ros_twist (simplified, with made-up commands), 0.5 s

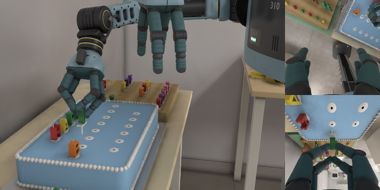R 589 57 1034, 23 54 -81, -92 40 0, 8, tips 18 -11 130, 19 13 131, -19 4 128, -19 -6 128. L 452 226 1184, 0 0 -100, 0 -100 0, 112, tips 19 66 131, 19 -66 131, -19 -66 131, -19 66 131. Base. Camera 603 815 1314, -19 -93 -31, -98 20 1

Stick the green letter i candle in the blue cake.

right_twist: {linear: {x: 0.000, y: 0.001, z: -0.008}, angular: {x: 0.00, y: 0.00, z: 0.00}}
right_gripper: {position: 0.000}
right_thumb: {thumb_x: 0.002, thumb_y: -0.002, thumb_z: 0.002}
right_index: {index_x: 0.000, index_y: 0.002, index_z: 0.002}
right_middle: {middle_x: 0.000, middle_y: 0.002, middle_z: 0.002}
right_ring: {ring_x: 0.000, ring_y: -0.002, ring_z: 0.000}
left_twist: {linear: {x: 0.000, y: -0.001, z: 0.000}, angular: {x: 0.00, y: 0.00, z: 0.00}}
left_gripper: {position: 0.112}
left_thumb: {thumb_x: 0.000, thumb_y: 0.000, thumb_z: 0.000}
left_index: {index_x: 0.000, index_y: 0.000, index_z: 0.000}
left_middle: {middle_x: 0.000, middle_y: 0.000, middle_z: 0.000}
left_ring: {ring_x: 0.000, ring_y: 0.000, ring_z: 0.000}
cmd_vel: {linear: {x: 0.000, y: 0.000}, angular: {z: 0.000}}
